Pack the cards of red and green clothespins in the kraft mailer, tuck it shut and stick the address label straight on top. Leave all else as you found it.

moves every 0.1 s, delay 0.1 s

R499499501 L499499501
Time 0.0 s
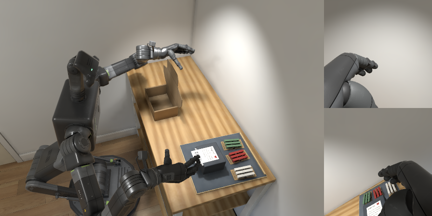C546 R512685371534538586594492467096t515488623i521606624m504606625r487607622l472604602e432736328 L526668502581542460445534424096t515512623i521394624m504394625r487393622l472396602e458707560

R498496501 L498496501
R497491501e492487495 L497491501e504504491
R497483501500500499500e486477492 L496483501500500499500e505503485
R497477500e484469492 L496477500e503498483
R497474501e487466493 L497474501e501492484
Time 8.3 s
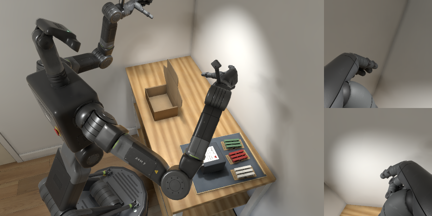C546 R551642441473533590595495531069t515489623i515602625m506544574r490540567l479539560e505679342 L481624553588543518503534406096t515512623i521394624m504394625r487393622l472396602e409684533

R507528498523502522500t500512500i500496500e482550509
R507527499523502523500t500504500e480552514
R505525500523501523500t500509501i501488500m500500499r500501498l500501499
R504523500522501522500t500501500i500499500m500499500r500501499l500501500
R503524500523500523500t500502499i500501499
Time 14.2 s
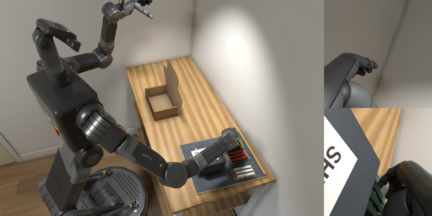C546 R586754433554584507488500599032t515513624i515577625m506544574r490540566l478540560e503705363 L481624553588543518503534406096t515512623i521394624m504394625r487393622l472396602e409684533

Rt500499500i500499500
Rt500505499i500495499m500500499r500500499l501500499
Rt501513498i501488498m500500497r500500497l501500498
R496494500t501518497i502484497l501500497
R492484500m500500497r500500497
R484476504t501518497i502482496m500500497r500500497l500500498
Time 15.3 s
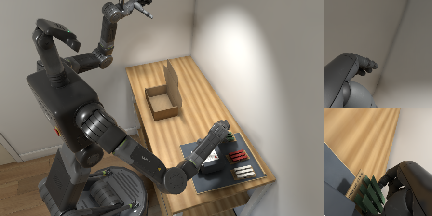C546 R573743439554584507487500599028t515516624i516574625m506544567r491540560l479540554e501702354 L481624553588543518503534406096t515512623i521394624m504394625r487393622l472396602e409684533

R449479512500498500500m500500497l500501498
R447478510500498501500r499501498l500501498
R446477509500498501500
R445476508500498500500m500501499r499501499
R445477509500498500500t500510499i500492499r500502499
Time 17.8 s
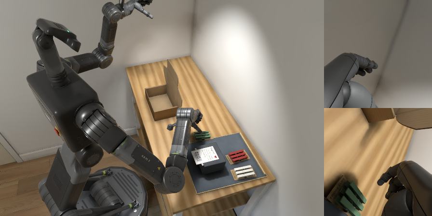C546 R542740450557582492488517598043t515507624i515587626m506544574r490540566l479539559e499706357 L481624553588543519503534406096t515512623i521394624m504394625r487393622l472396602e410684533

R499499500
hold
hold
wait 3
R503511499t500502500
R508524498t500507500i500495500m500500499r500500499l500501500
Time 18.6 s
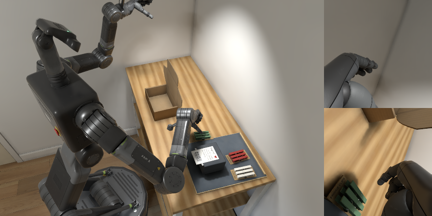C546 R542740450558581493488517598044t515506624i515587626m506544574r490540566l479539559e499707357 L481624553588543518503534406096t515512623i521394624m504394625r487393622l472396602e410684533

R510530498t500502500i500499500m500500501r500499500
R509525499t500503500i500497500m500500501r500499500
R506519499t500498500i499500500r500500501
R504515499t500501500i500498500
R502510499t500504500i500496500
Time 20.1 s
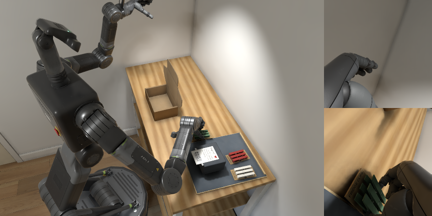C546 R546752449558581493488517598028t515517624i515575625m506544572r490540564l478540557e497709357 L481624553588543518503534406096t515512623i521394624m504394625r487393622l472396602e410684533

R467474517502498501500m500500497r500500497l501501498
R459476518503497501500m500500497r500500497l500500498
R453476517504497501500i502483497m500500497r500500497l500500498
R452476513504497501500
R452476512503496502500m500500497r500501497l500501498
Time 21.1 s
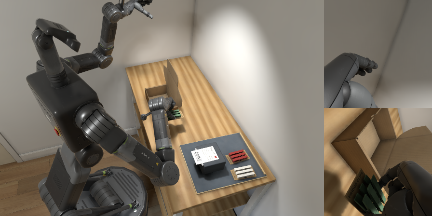C546 R506730468555583507478506597027t515517624i516575625m506544563r490541557l478541551e495716369 L481624553588543519503534406096t515512623i521394624m504394625r487393622l472396602e410684533

R473496541502498501500
R477499545502498501500r499502499
R480502549502498501500
R483505551502498501500
R487506549502498501500
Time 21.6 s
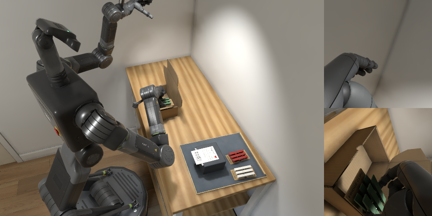C546 R493730493553584512474502597028t515517624i516575625m506545562r490543556l478542551e491721397 L481624553588543519503534406096t515512623i521394624m504394625r487393622l472396602e410684533

R490506545502498500500
R493506536502499500500
R495504525502499500500
R497502514
hold
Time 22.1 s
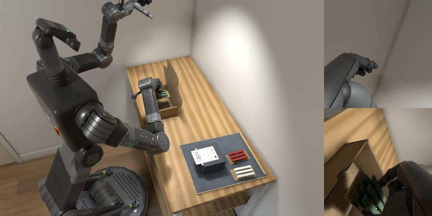C546 R490733510552584515472500596028t515517624i516575625m506545562r490543556l478542551e487721410 L481624554588543518503534406096t515512623i521394624m504394625r487393622l472396602e410684533

R500499500
hold
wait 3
R500499498
R501499498
hold
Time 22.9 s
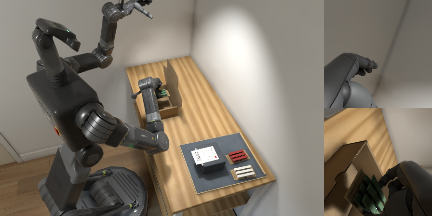C546 R490733511552584515472500596028t515517624i516575625m506545562r490543556l478542551e487721410 L481624553588543518503534406096t515512623i521394624m504394625r487393622l472396602e410684533

hold
hold
R504512500
R507525501
R508533500
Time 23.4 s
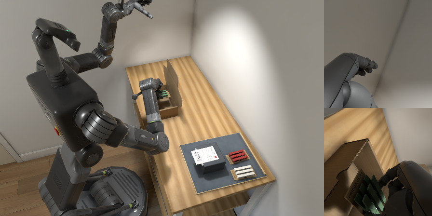C546 R492736511552584515472500596028t515517624i516575625m506545562r490543556l478542551e486721410 L481624553588543518503534406096t515512623i521394624m504394625r487393622l472396602e409684533

R505532500t502518497
R502530500
R500527499
R499521499
R500516499
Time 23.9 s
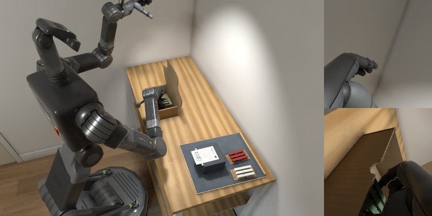C546 R494752511552584515472500596028t516517624i516575625m506545562r490543556l478542551e483725406 L481624553588543518503534406096t515512623i521394624m504394625r487393622l472396602e410684533

R500509499
R500505499t501513498i500487498
R499502499t500505500i500496500
Rt500499500i501500500
R499500499t500499500i501501500
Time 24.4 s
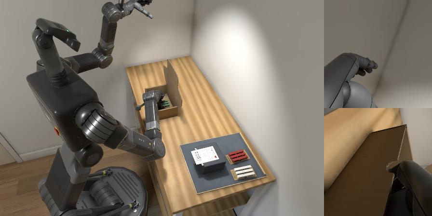C546 R494756511552584515472500596029t515516624i515576626m506545562r490543556l478542551e482726405 L481624553588543518503534406096t515512623i521394624m504394625r487393622l472396602e410684533

Rt500498500i500501500
Rt500498500i500502500
Rt500495500i500506500m500499502r500499501l500499501
Rt500495500i500506500m500499506r500499502l500500503
Rm500499508r500498506l500499504
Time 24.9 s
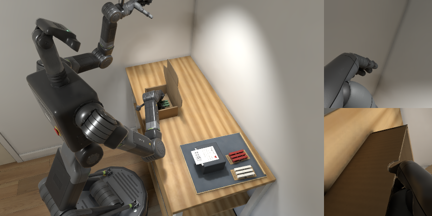C546 R494756511552584515472500596037t515511624i516582626m506544565r490542557l478541552e482726405 L481624553588543518503534406096t515512623i521394624m504394625r487393622l472396602e410684533

Rm500499507r500499504l501498506
R500491499m500500505r501497504
R499478499i499501500m500500503r501498503l501500502
R498464499r500499503l501500502
R498457498m500500501
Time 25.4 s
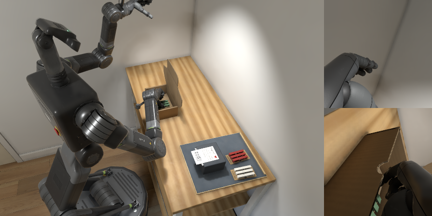C546 R493749511552584516472500596039t515509624i515584626m506543573r490539564l479540558e484724406 L481624553588543518503534406096t515512623i521394624m504394625r487393622l472396602e410684533

R498454493t500497500i500503500
R498455485r500501501
R500459473500500499500m500500501r500501501
R503464462r500501501
R507469454500500499500
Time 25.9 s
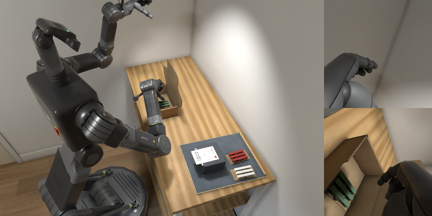C546 R493729504553583516472500596043t515507624i515587626m506543574r490540565l479540559e489721406 L481624554589543518503534406096t515512623i521394624m504394625r487393622l472396602e410684533

R512474451500500499500e514496466
R517478449500501499500
R522482449500501499500
R527486450500500498500
R531490451
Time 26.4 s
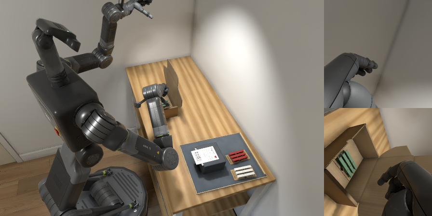C546 R502717477555582517472500596044t515506624i515587626m506543574r490540566l479540559e497716382 L481624553589543518503534406096t515512623i521394624m504394625r487393622l472396602e410684533

R533495454500500498500
R536498456
R538502458500500499500
R541504459500500499500e495474444
R541507462501500498500
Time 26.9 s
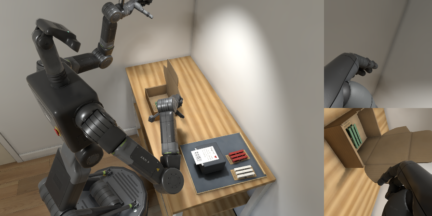C546 R518717456556581517471500596044t515506624i515587626m506543574r490540566l479540559e498707357 L481624553588543518503534406096t515512623i521394624m504394625r487393622l472396602e410684533

R542509465
R544511466500500498500
R544513468500500498500
R545515469500500498500e495480479
R545516470500500498500e496486486
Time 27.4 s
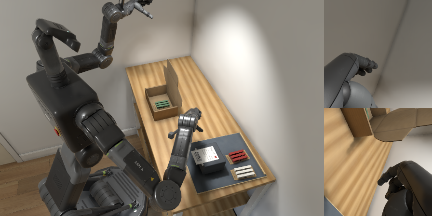C546 R541722438559579518471500596044t515506624i515587626m506543574r490540566l479540559e495693337 L481624553588543518503534406096t515512623i521394624m504394625r487393622l472396602e409684533

R545516472500500498500e498492493
R545517472500500498500e499498498
R546518473501500498500
R545519474501500498500
R545518475500500497500
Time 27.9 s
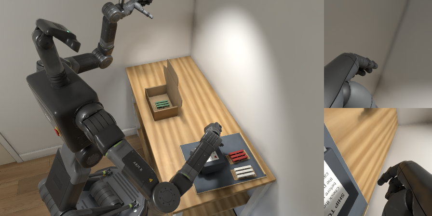C546 R567733422561577519471499596044t515506624i515587626m506543574r490540566l479540559e494692335 L481624553588543518503534406096t515512623i521394624m504394625r487393622l472396602e409684533

R542517476500500497500
R535513479500500497500
R525509483500500497500
R514504490
R505501496500500499500
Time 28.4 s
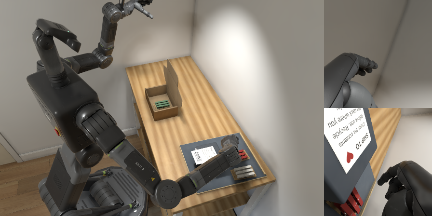C546 R582739412564575520471500596044t515506624i515587626m506543574r490540566l479540559e495697341 L481624553588543518503534406096t515512623i521394624m504394625r487393622l472396602e409684533

hold
hold
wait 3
R498498500
R498497501
hold
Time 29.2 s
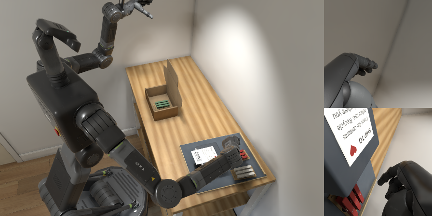C546 R583740412564574520471500596044t515506624i515587626m506543574r490540566l479540559e495698342 L481624553588543519503534406096t515512623i521394624m504394625r487393622l472396602e409684533

hold
hold
R504511502t500501500
R509522503t500506500i500495500m500500499
R510528505t500502500i500499500m500501500
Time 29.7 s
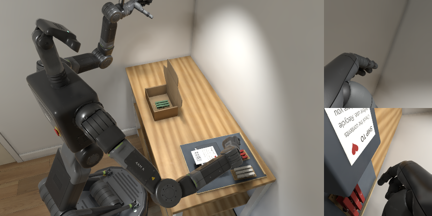C546 R585744413564574520471500596042t515508624i515586626m506543574r490540566l479540559e496701345 L481624553588543519503534406096t515512623i521394624m504394625r487393622l472396602e409684533

R510523504t500504500i500497500
R507519503t500499500i500501500
R505514502t500502500i500498500
R502509501t500504500i500496500
R501504501m500499500
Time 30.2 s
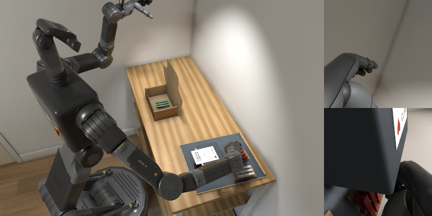C546 R589753414564574520471500596038t515511624i515584626m506544574r490540566l479540559e497705352 L481624553588543518503534406096t515512623i521394624m504394625r487393622l472396602e409684533

Rt500504500i500496500
Rt500504500i500495500
Ri500495500
Rt500504500i500494500
Rt500502500i500496499
R497492500t500509499i501490498m500500498r500500498l500500499
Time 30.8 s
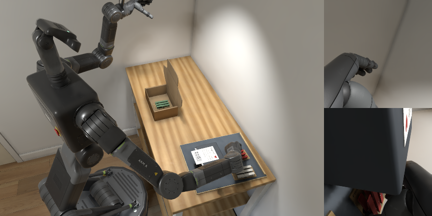C546 R589754414564574520471500596029t515516624i515576626m506543574r490540566l479540559e498706353 L481624553588543518503534406096t515512623i521394624m504394625r487393622l472396602e409684533

R493482500t501516497i502485497m500500497r500500497l500500497
R487470504t501518497i502484497m500500497r500500497
R483463511t501519497i502483497m500500497r500500497l501500498
R479460520500500501500m500500497r500500497l501501498
R474461527m500500497r500500497l501501498e504482487
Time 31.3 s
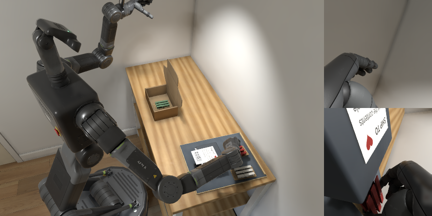C546 R584742417564574519471500596027t515517624i515575625m506543570r490540562l479540556e497700346 L481624553588543518503534406096t515512623i521394624m504394625r487393622l472396602e409684533

R468466531500500501500m500500497r500500497l500500498
R461473531500500501500t501517497m500500497r500501497l500500498
R454482530
R449490528500500501500m500500497l500501498
R446496525
